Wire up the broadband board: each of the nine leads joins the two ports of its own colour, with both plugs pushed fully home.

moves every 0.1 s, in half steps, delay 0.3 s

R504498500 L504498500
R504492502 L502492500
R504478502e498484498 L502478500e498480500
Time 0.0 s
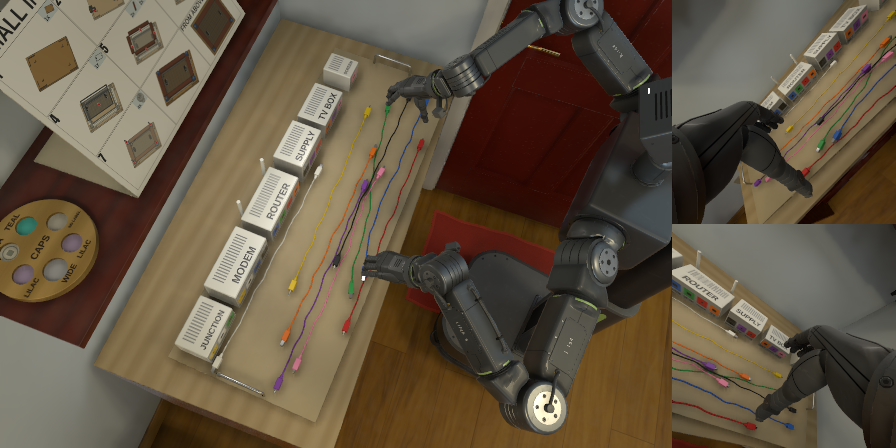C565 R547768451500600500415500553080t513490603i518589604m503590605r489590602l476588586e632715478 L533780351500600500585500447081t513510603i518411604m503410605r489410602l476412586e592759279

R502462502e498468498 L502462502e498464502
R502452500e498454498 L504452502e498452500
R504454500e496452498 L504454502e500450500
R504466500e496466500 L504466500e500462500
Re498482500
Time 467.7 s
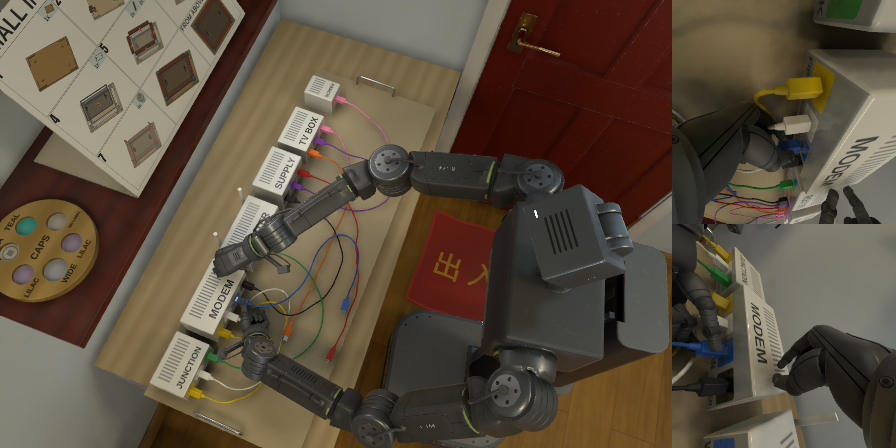C565 R436818366465593511417474450002t511529603i513551605m506537562r492534555l482533550e534763406 L446832350468506594487401502001t509470603i513450605m506462552r491464547l481465542e523793277

L488498509
R500528502
hold
Rt515482503 L490500507t506480491i504523489m500500501l500500501
L494502502500500500500t505491497i502512496m500500502r500501503l501502502
L496504500t504505501i500498500m500501506r500503505l501501504
Lt504510501i499493500m500501508r500501504l501501504
L500504500t504510501i499493500r500500502
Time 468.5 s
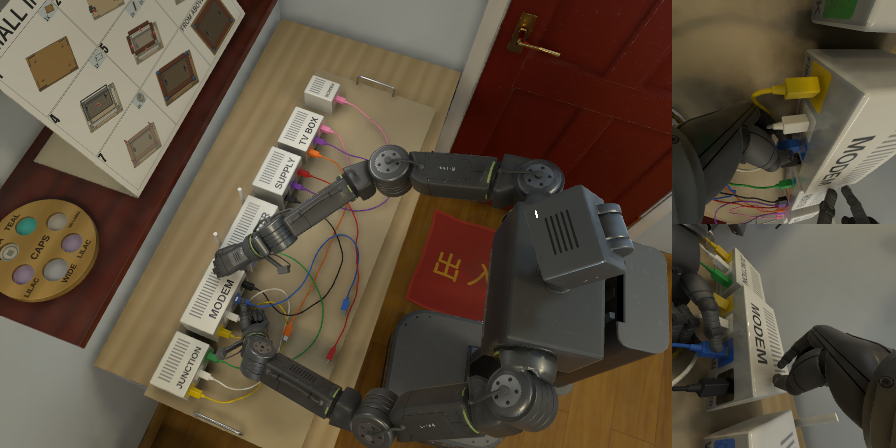C565 R436818366465593511417474450002t511529604i513551605m506537562r492534555l482533550e534763406 L446832350468506594487401502001t509469603i514449605m506462553r491464548l481466543e523793277

Rt514482503 L512504497502500506500i500493500m499500504r500500502
L522504493505498510500t500499501i499499501l500500501
L525502490507498512500m500500501r500500502l500500501
Rt513482503 L523504491505500510500m500500501r500500502l500500501e526520464
Lt500498500i500502500l500500501
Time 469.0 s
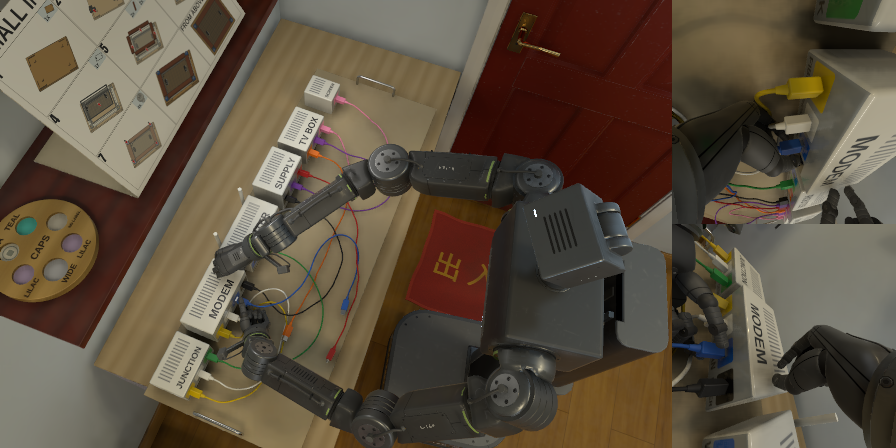C565 R436818366465593511417475450002t511529604i513551605m506537562r492534555l482533550e534763406 L447832350467505594489401501014t513479604i513443605m505464562r492466553l482467547e525795275

L506502498502500504500i500502499l500500501
Lr500500501l500500501
Rt513483502
Rt512483502 Ll501500501
hold
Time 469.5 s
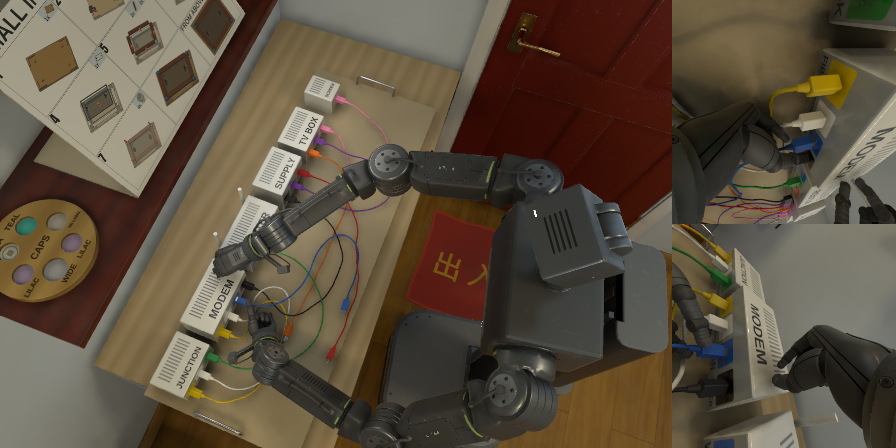C565 R436818366465593511417475450002t511529604i513551605m506537562r492534555l482533550e534763406 L450832348467501594494400499009t513476605i513446605m505464562r492466555l482467549e528798271

hold
L496504500
L494504502
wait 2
Rt511483503
hold
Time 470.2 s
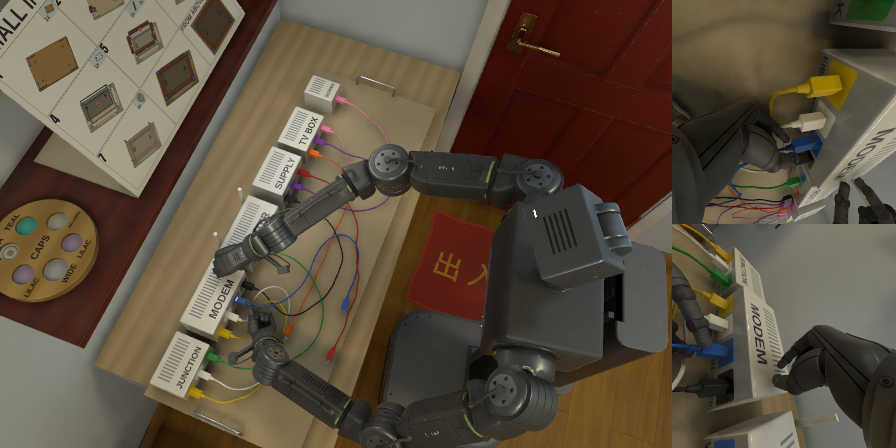C565 R436818366465593511417475450002t511529604i513551605m506537562r492534555l482533550e534763406 L450833349467501594494400498008t513476605i513446605m505464562r492466556l482467550e528798271

hold
L502502500t500496500i500502501
R500530502 L504502500t500494500i501504501
Lt500494500i501505500
Lt500494500i501507500
Lt500494500i501506500
Lt499494500i500505500
Lt500491497i501510497m500500499
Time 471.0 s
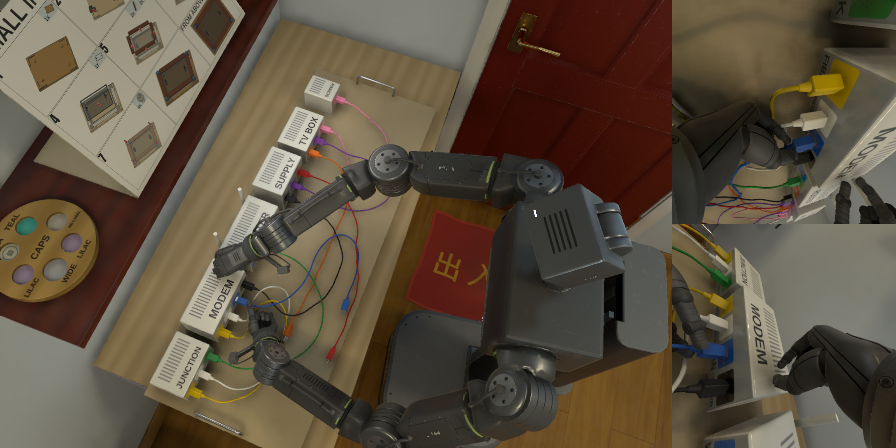C565 R436818366465593511417475450002t510529604i513551605m506537562r492534555l482533550e534763406 L451833349467501594494400498001t513470605i514450606m505464562r492466556l482467550e529798271

Rt512484503 Lt502483494i503518493m500500497r500500497l500500498
L492498502t503477491i505524490
R500532504 L490496501t502480493i503521492m500500497
L486494503t502479491i502522490m500500497r500500498l501500498
R500534504 L484496505t503478491i504523490r500500498
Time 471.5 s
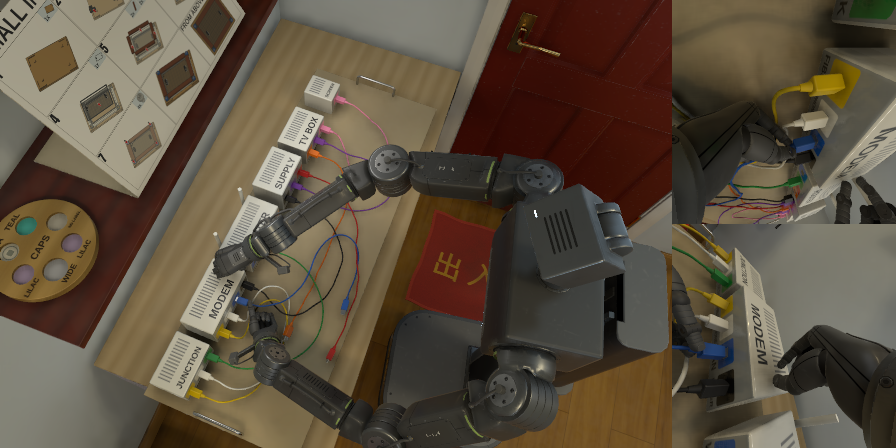C565 R436818366465593511417475450002t510529604i513551605m506537562r492534555l482533550e534763406 L451833348467501594494400499000t512468605i515453606m505464561r492466554l482467549e529798271

R500536504 L482496505i504523490m500500497r500500498l501500498
L480498507r500500498l500500498
R498538502 L479498509
L477500509m500500498r500500498l500500498
R496538504t514482503 L475498510
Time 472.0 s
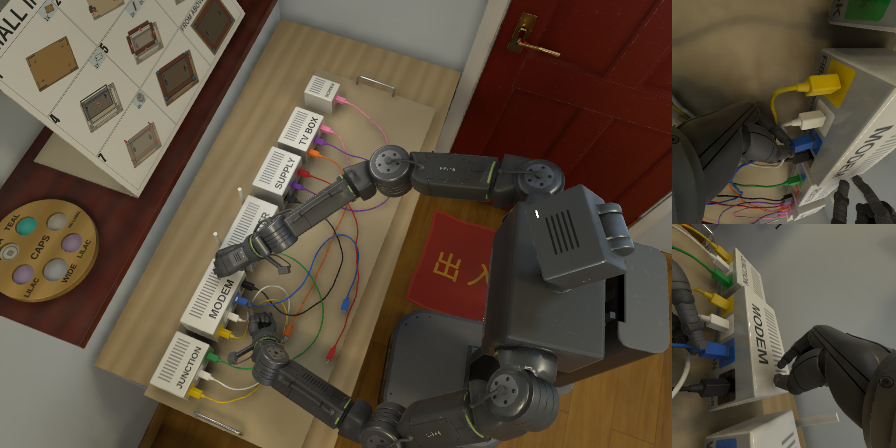C565 R437818366465593511417474450001t509530603i513551605m506537562r492534555l482533550e534763406 L450832348467501594493400499000t511466605i513452607m505463556r492466551l483467546e528797271

L473498512
Rt516481503 Lm500499498r500499498l500499499
Rt516481504 L481498509
R496536504 L488500509
R496534504t517480504 L494500506
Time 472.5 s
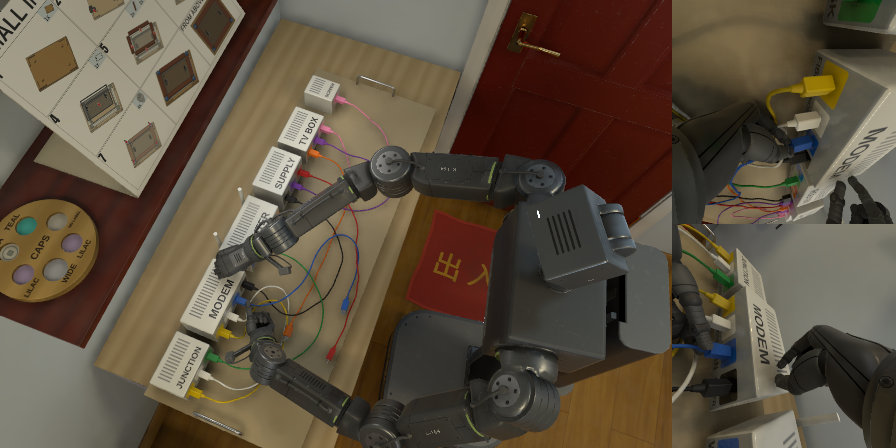C565 R437818366464593511417474450000t508531603i513551605m506537562r492534555l482533550e534764405 L449832348467501594493400499000t510465605i513452607m505463554r492466549l482467544e527796273

L496502506
R496534506
Rt517481503
Rt517481503
hold
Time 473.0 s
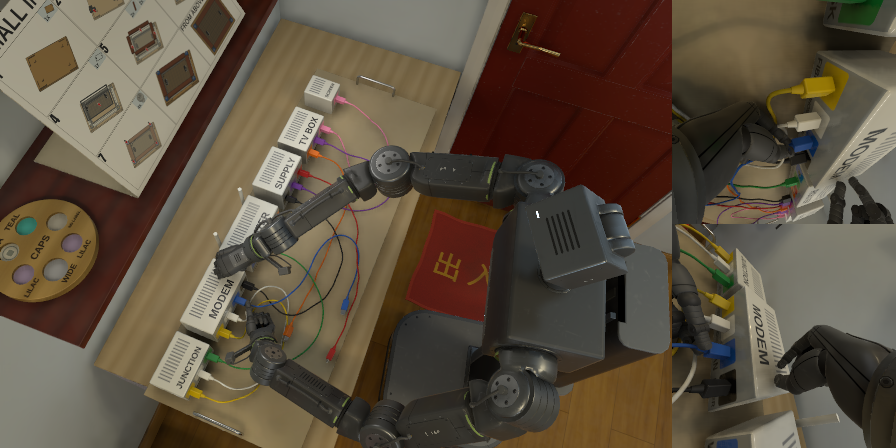C565 R437818366465593511417474450001t509530604i513551605m506537562r492534555l482533550e534763406 L449832348467501594494400499000t511465605i513452607m505462553r492465547l482466543e527797272

Rt517481503
R498528504t517474501i499506500 L494500504t503482493i504522491m500500501r500499500l500499500
R500516502t517472501 L498502502t502493497i502512496m500500503r500500503l500500502
R502498502t517471501i500505500 Lt502505499i500499498m500501507r499499505l501501505
R508480500t516471501 L500502500t502509500i500494499m500501508r500500505l500501504
R514464497496500498500t515472501i500501500 L501494490t502508499i499493498r500501503
R516456497494502498500e501474522 L506484468t502507499i499493499r500500502l500500501
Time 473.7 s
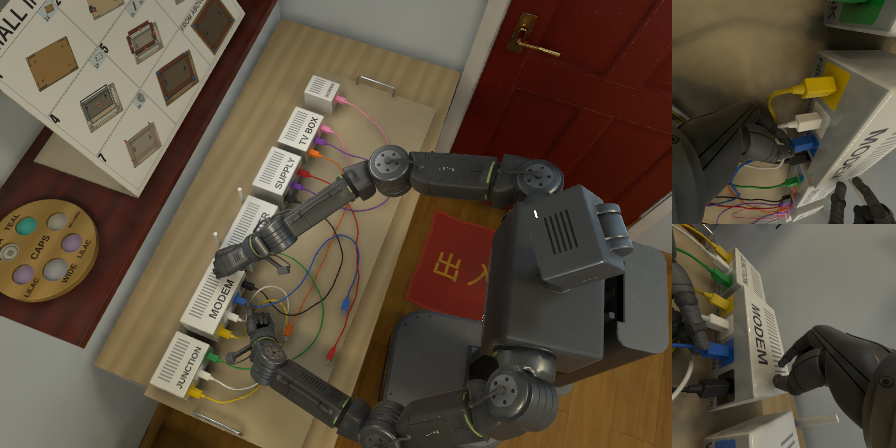C565 R436818366465593511417475450006t510527603i512555605m506537562r492534555l482533550e534763406 L449832348467501594494400499000t511467605i513452607m505463554r492465549l482466544e528798271

R514454497490504495500t501492499e501474518 L508478459498504504500t501503500i499495500m500500501r500500502l500500501
R514460497483504491500t493514500e503478516 L508476463493510512500t500500501m500500501r500500502l500500501
R514470497479506489500t491520500 L504478474487516523500l500500501
R512476499477508487500t490518499 L503478484484522529500t500499500r500501501l500500501
R514482497475508485500 L501478490480526533500i500501500
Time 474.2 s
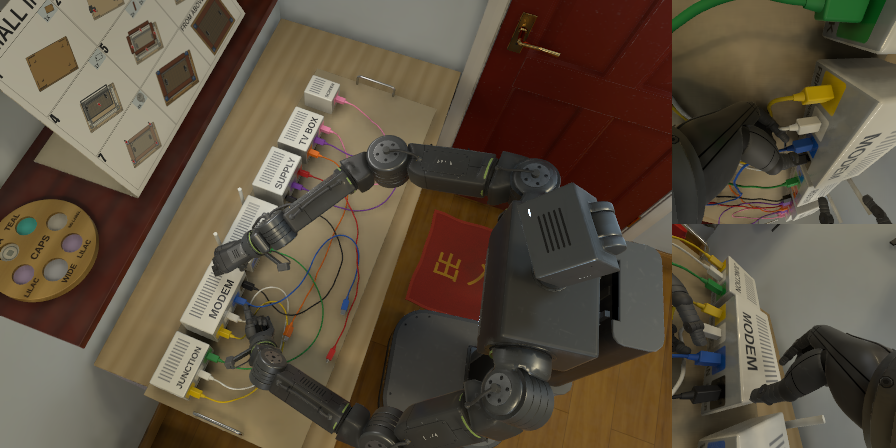C565 R437811365467594508416475452033t524501605i513557605m506537562r492534555l482533550e534759411 L449831344468501595495400499010t513477604i512444605m505463562r492465554l482466548e529797266

R518484497473508486500 L502476492480526535500i500502500
R522488497473508486500 L502474494478528537500i501503500l501501501
R526492494473508486500 L502472496480528537500
R532496492473508486500 L502474496478528535500i500502500
R538498492473508486500 L504472498480526535500
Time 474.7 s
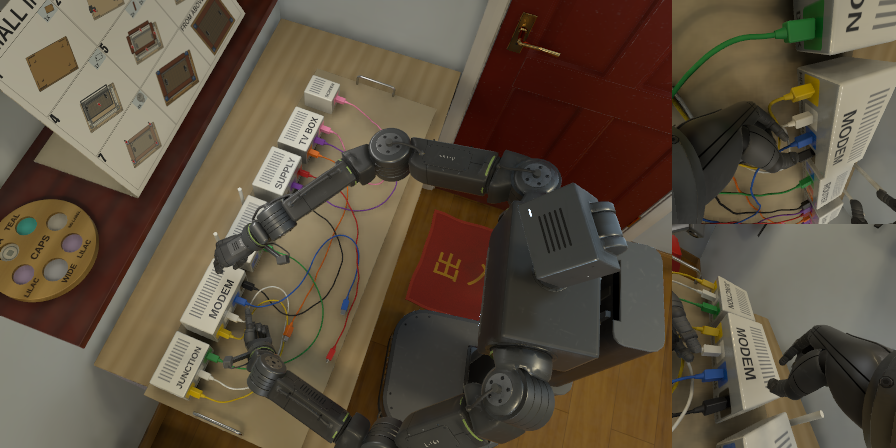C565 R440806364476597493411476461013t513521604i513557605m506537562r492534555l482533550e536758414 L450826341482508598517402511009t513475605i512444605m505463562r492466555l482467549e528795262

R544502491473508486500 L504472498480526535500
R549506489475508485500 L504472498480526535500
R555510487475508485500 L502472498478528535500
R559510484473508486500e524516533 L502472500480528535500
R567516482473508486500 L500472500480526535500
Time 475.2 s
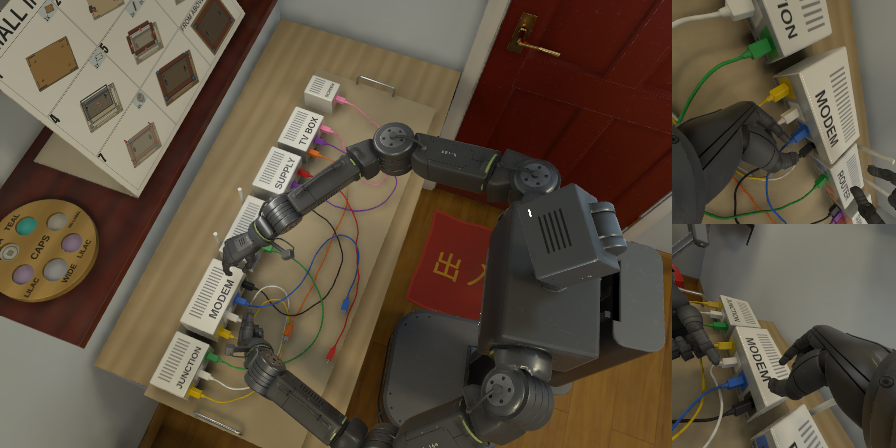C565 R447806362486596475407479471013t513521604i513557605m506537562r492534555l482533550e539760420 L450821340498520598544412519008t513475604i513446605m505463562r492466556l482467550e526791259

R573518480473508484500 L502472500480526535500
R577520479475508485500 L500472500480526535500
R581522479475508485500 L502472500480526535500
R583524477475508485500 L500474500478528537500e485476491
R583524477477508487500 L500472500478528537500
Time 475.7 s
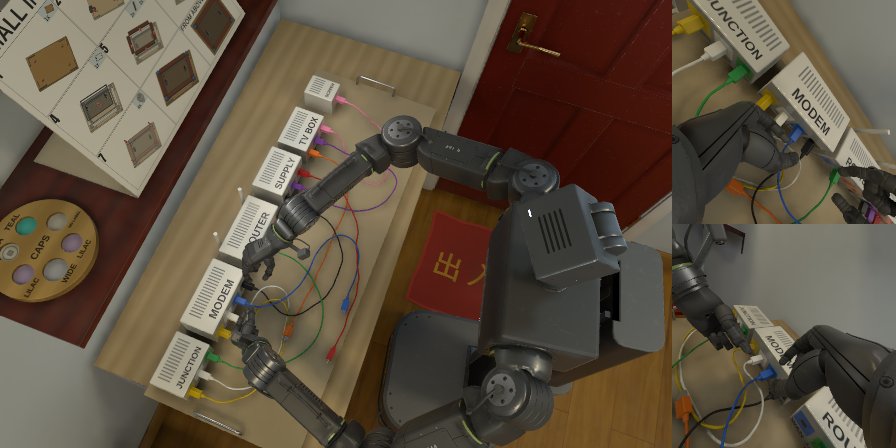C565 R460809358493591459403484481013t513521604i513557605m506537562r492534555l482533550e546765427 L451816340510535593568430520008t513475604i513446605m505463562r492466556l482467550e523788257

R583524475477506487500 L500474500480528535500
R583524477479506489500 L500474500480526535500
R585524477481506489500 L500474502480526535500
R585524475481504489500 L500474502480526535500
R585524475481504489500e545534513 L500476502480526535500
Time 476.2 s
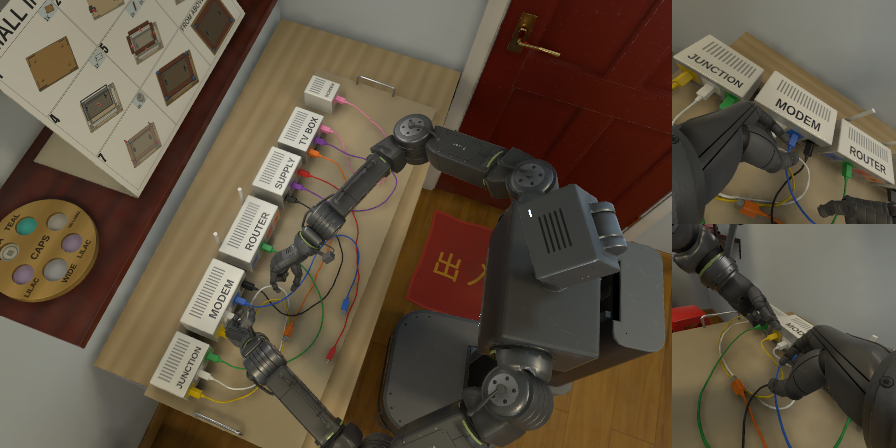C565 R477814353498583444401490489013t513521604i513557605m506537562r492534555l482533550e555774433 L450811339516552584587453513008t513475604i513446605m505463562r492466556l482467550e521784255

R583522475481504489500 L500478502480526535500
R579522477483504491500 L500478502480526535500
R575520478485504491500 L500480500478528535500
R567518480490504495500 L500482500478528535500
R559516483494502496500 L500482502480528535500
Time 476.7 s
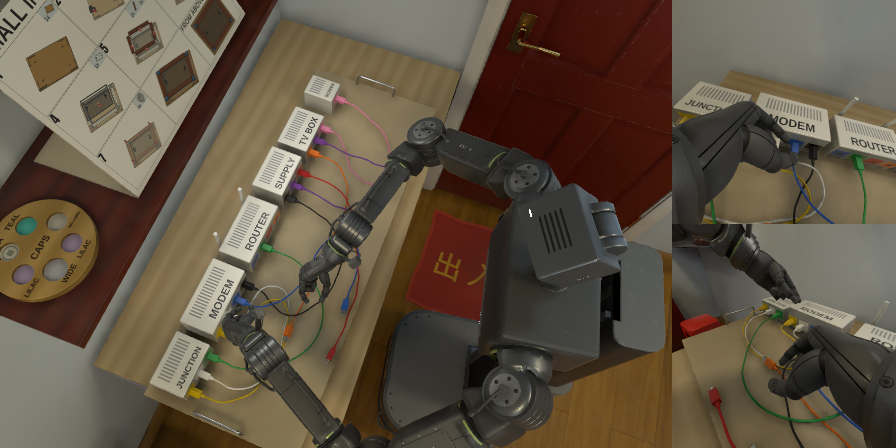C565 R494818347502575434400497493013t513521604i513557605m506537562r492534555l482533550e566782436 L450807339515568572597478501008t513475604i513446605m505463562r492466556l482467550e519780254

R549514485 L502486502480526535500
R539510488 L500488502480526535500
R530506492 L500488502480526537500
R518504495 L500490502480526535500
L500492500480524533500
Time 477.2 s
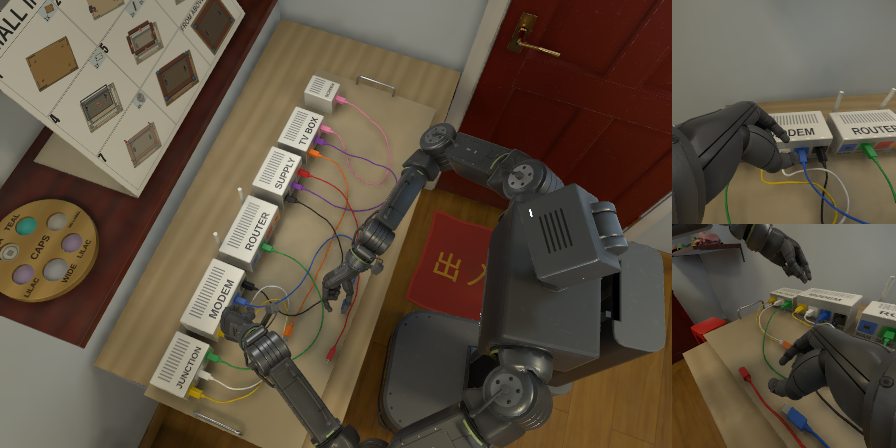C565 R506822343503571429400500495013t513521604i513557605m506537562r492534555l482533550e574788436 L449804339509581558598502483008t513475604i513446605m505463562r492466556l482467550e518778253

L500494500484522529500
L500496500487516523500
L502496500493510512500
R502498500
hold
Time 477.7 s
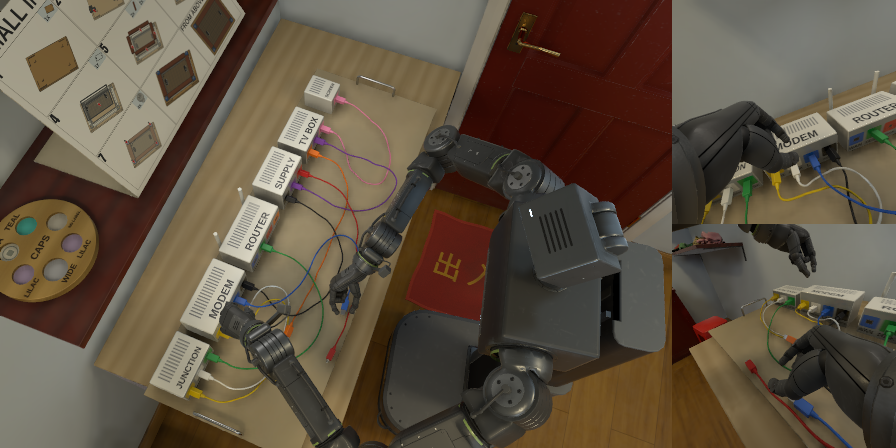C565 R509823343503571429400500495013t513521604i513557605m506537562r492534555l482533550e575789436 L449803339498589546591521464008t513475604i513446605m505463562r492466556l482467550e518776251

L502498500
hold
B500500499
B500500490
B499501473
B499502456
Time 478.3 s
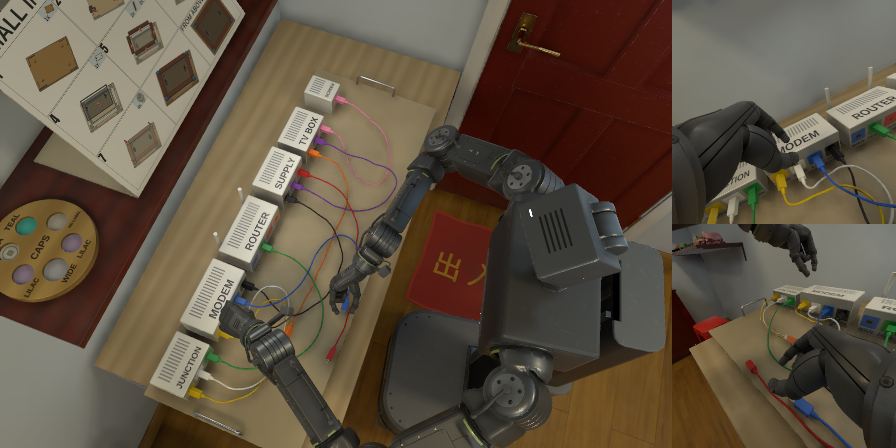C565 R509823343503571429400500495013t513521604i513557605m506537562r492534555l482533550e575789436 L448803339496590544589523461008t513475604i513446605m505463562r492466556l482467550e517776251

B499502445
B499502441
B499502446
B499502458
B500501476
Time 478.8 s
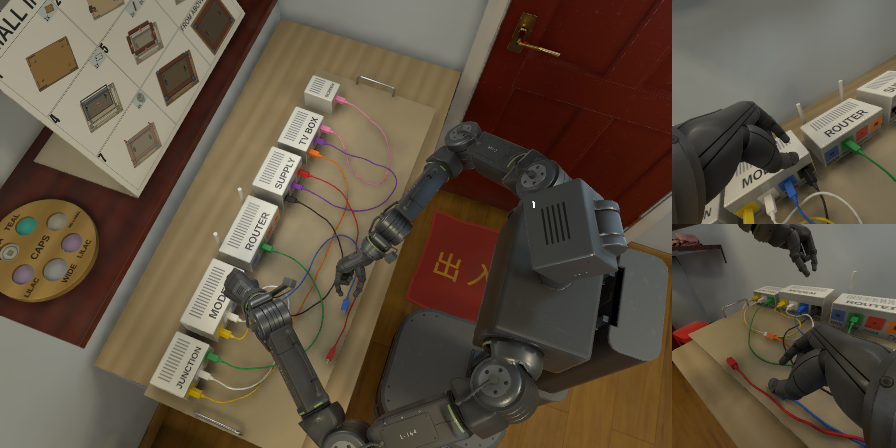C565 R513823358492571430401500512013t513521604i513557605m506537562r492534555l482533550e594789439 L453803365503590544581523447008t513475604i513446605m505463562r492466556l482467550e506776267

hold
hold
hold
hold
hold
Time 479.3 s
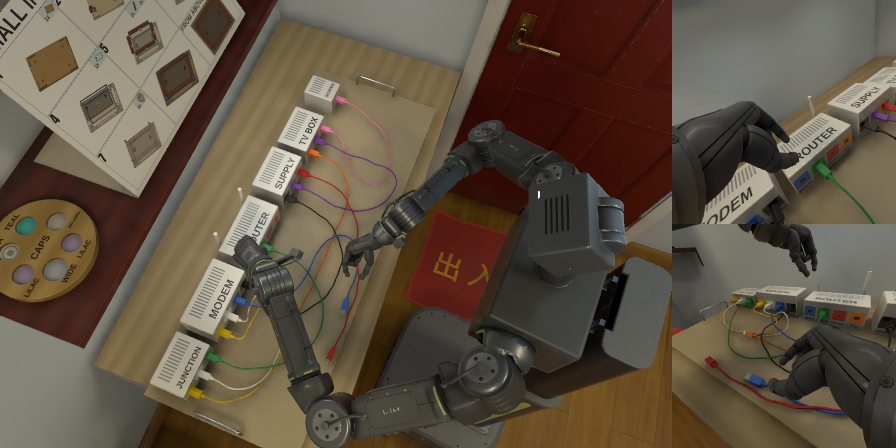C565 R516823365486571431402500520013t513521604i513557605m506537562r492534555l482533550e603789440 L456803377507590543577523440008t513475604i513446605m505463562r492466556l482467550e502776275

R497514486502504500500t500502500i500498500
R490532471504510500500i501496500
R485550455506516500500t500500501i500499500
R485558447506518498500t499500500i500499500
R485560449506516498500t500506499i500494499m500500499r500500499l500500499
R487556455504512500500t500502500i499500500m500499500r499500500l501500500
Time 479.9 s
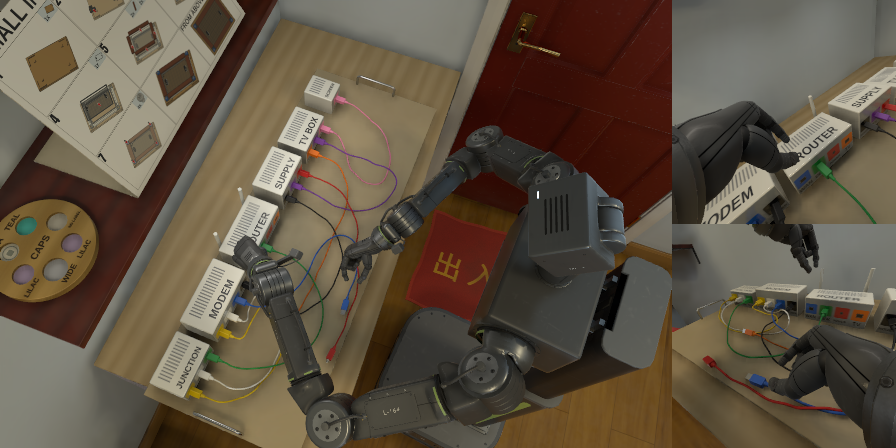C565 R514827362483572433403500524010t513523604i513554605m506537562r492534555l482533550e602794435 L456803377507590543577523440008t513475604i513446605m505463562r492466556l482467550e502776275

R490546465i500502500
R494536474r500500501l500500501
hold
R502510494
R502502498
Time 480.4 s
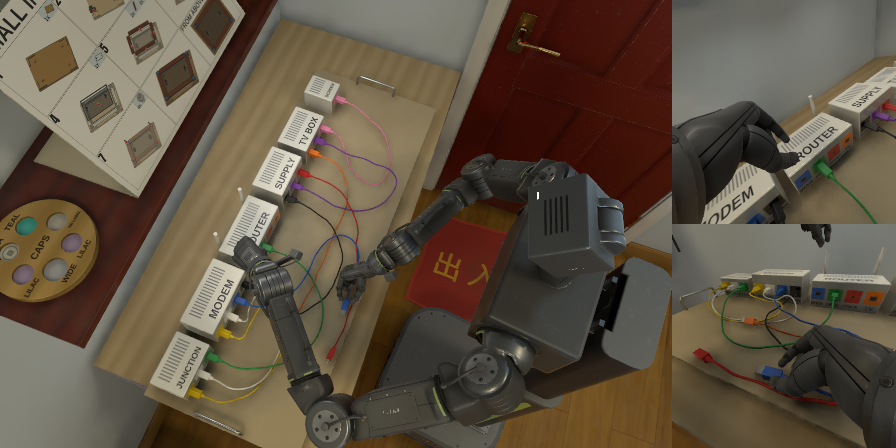C565 R511838353479574436405500531008t513524604i513554605m506536563r491534555l482533550e601804423 L456803377507590543577523440008t513475604i513446605m505463562r492466556l482467550e502776275

Rt500503500i500498500
Rt499505500i500496500
hold
Ri500496500
Rt499505499i500496499
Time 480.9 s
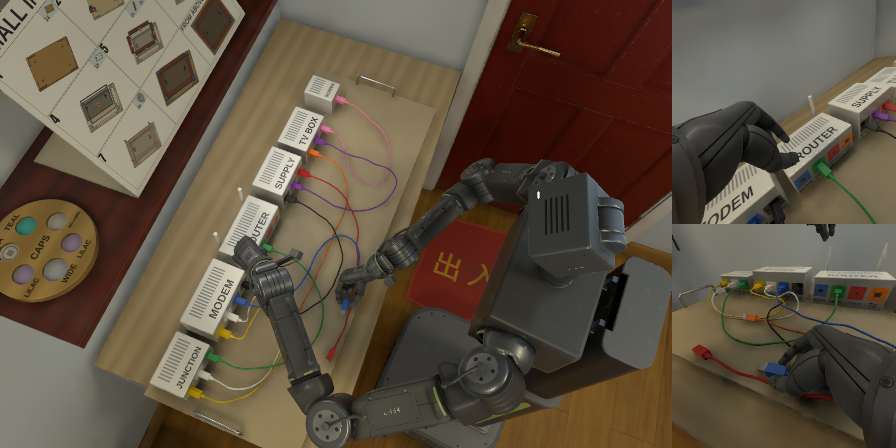C565 R511839352478574436405500532006t514526605i513553605m506536562r492534556l482533550e601804422 L456803377507590543577523440008t513475604i513446605m505463562r492466556l482467550e502776275

Rt500510497i501491497m500500498r500500498l500500498
Rt500515495i502487495m500500497l501500498
Ri502488496r500500497
Rm500500497l501501498
Rm500500497r500500498
R500498500r500500498l500500498
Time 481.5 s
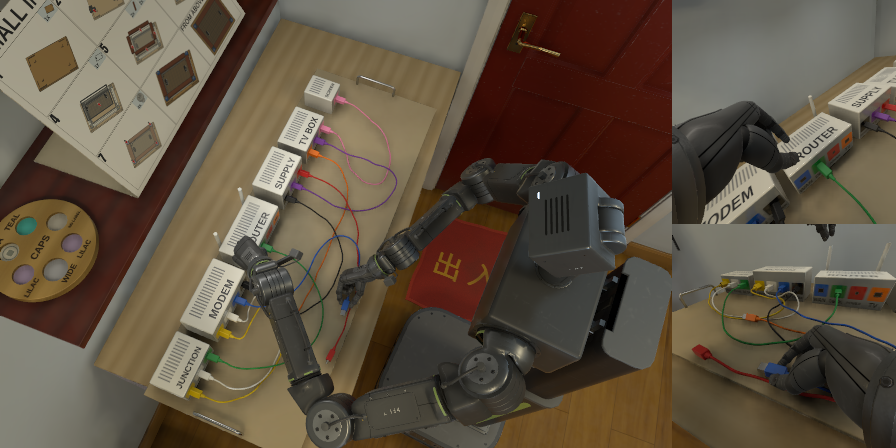C565 R511839352478574436405500532003t514527605i513551605m506536560r492534554l482533549e601804422 L456803377507590543577523440008t513475604i513446605m505463562r492466556l482467550e502776275

R496484504m500500497r500500498l500500498
R493468510500502500500e485486515
R491462511500510500500m500500497r500500498l500500498e490492507
R492464508500522500500e499506488
R490466507500532502500
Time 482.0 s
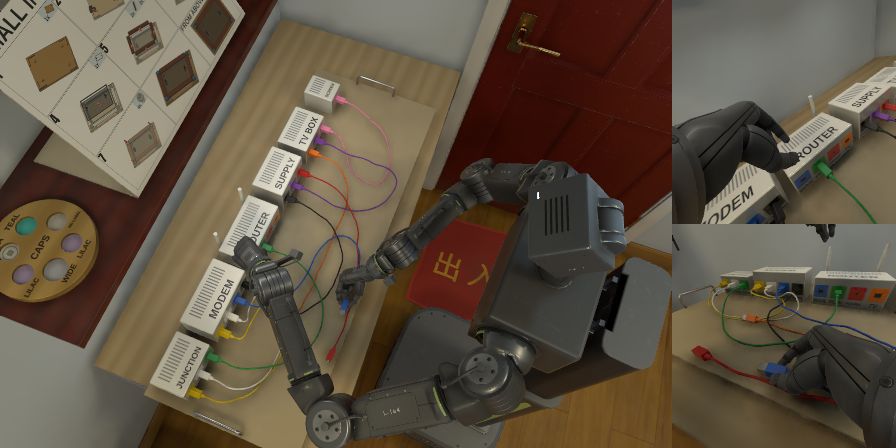C565 R510837353478574436405500532003t513528605i513551605m506536556r492534551l482533546e600804422 L456803377507590543577523440008t513475604i513446605m505463562r492466556l482467550e502776275

R490468507500540502500m500501499r500501498l500501499
R488466507500546502500
R484464507500548502500
R482462507498548502500
R481460509498548502500e482522437
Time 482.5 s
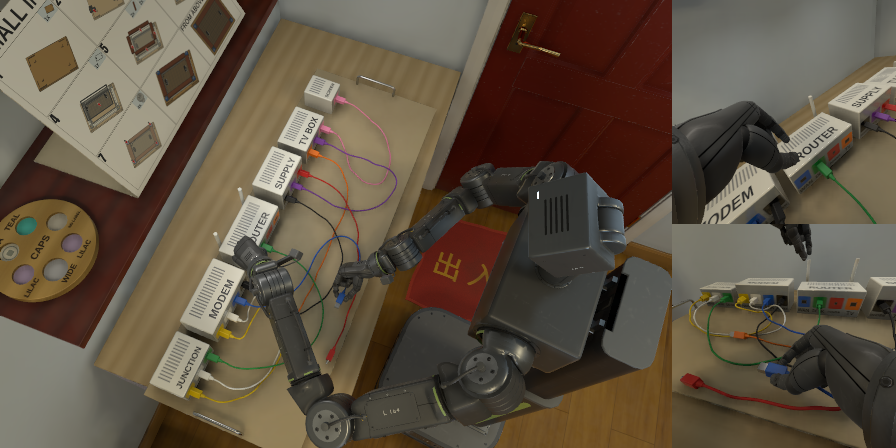C565 R507830355465574442414499552003t513528605i513551605m506537553r492535548l482534544e601807417 L456803377507590543577523440008t513475604i513446605m505463562r492466556l482467550e502776275

R479458509500548502500m500501499r499501499l500501499e472518438
R477458509500548502500e466514436
R476458507500544502500e466512432
R478462507500538502500e483516415
R486474505500526500500e494512426
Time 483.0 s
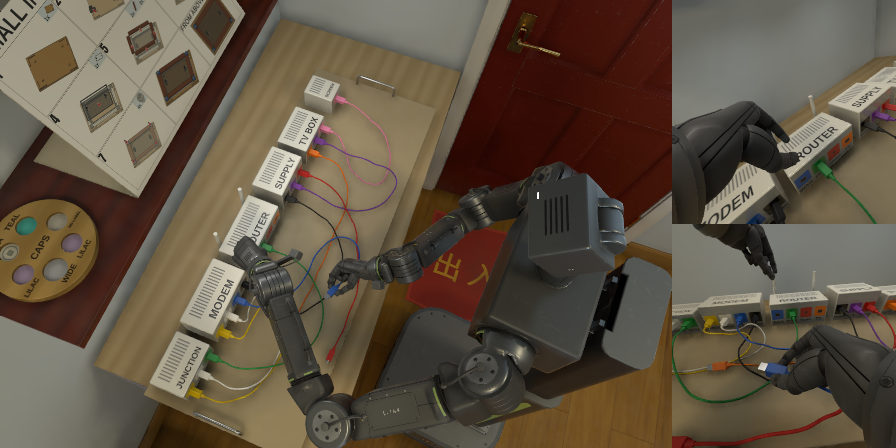C565 R502822357446573457437499577004t513528605i513551605m506538553r491535547l482535543e598812404 L456803377507590543577523440008t513475604i513446605m505463562r492466556l482467550e502776275

hold
R500496502500506500500
R502498502
hold
hold
